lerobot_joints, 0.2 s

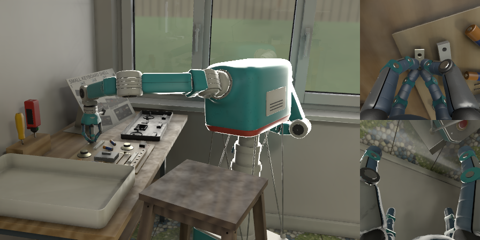R joints -31 6 -16 132 0 -97 0, 152 -253 553, -2 2 -100, 99 13 -2, 126, tips 0 -73 123, 72 0 123, 0 72 123, -72 0 123. L joints 66 82 -74 78 -83 73 -110, 487 531 759, 0 0 -100, -51 -86 0, 6, tips 0 10 123, 10 0 123, 0 -9 123, -9 0 122. Torso joints 314. Base. Camera -731 1392 1291, 61 -74 -29, -76 -64 3
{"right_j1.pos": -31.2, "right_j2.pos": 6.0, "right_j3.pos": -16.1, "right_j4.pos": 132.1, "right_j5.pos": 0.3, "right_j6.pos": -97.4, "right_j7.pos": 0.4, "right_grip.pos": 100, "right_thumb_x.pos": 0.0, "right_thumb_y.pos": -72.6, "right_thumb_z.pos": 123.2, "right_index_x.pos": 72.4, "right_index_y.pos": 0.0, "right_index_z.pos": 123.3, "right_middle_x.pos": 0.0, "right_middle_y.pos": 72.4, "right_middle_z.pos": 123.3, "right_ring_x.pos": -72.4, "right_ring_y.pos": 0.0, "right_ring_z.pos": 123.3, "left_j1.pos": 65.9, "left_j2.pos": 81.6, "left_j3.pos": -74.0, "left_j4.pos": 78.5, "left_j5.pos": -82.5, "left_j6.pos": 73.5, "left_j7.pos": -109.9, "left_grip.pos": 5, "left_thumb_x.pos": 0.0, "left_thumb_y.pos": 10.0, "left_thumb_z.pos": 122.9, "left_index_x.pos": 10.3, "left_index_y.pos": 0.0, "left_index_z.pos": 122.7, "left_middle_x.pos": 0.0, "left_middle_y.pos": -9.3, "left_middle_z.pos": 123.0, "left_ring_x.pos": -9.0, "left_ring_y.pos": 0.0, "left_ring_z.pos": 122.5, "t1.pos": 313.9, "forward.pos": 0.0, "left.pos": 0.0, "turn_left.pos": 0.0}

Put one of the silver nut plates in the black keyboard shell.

{"right_j1.pos": -31.2, "right_j2.pos": 6.1, "right_j3.pos": -16.0, "right_j4.pos": 132.1, "right_j5.pos": 0.3, "right_j6.pos": -97.4, "right_j7.pos": 0.4, "right_grip.pos": 100, "right_thumb_x.pos": 0.0, "right_thumb_y.pos": -72.5, "right_thumb_z.pos": 123.2, "right_index_x.pos": 72.4, "right_index_y.pos": 0.0, "right_index_z.pos": 123.3, "right_middle_x.pos": 0.0, "right_middle_y.pos": 72.3, "right_middle_z.pos": 123.3, "right_ring_x.pos": -72.3, "right_ring_y.pos": 0.0, "right_ring_z.pos": 123.3, "left_j1.pos": 68.0, "left_j2.pos": 83.3, "left_j3.pos": -73.1, "left_j4.pos": 80.3, "left_j5.pos": -82.0, "left_j6.pos": 76.5, "left_j7.pos": -108.5, "left_grip.pos": 0, "left_thumb_x.pos": 0.0, "left_thumb_y.pos": -4.4, "left_thumb_z.pos": 114.1, "left_index_x.pos": -10.4, "left_index_y.pos": 0.0, "left_index_z.pos": 109.3, "left_middle_x.pos": 0.0, "left_middle_y.pos": 12.5, "left_middle_z.pos": 108.3, "left_ring_x.pos": 10.0, "left_ring_y.pos": 0.0, "left_ring_z.pos": 110.4, "t1.pos": 314.0, "forward.pos": 0.1, "left.pos": 0.0, "turn_left.pos": 0.0}
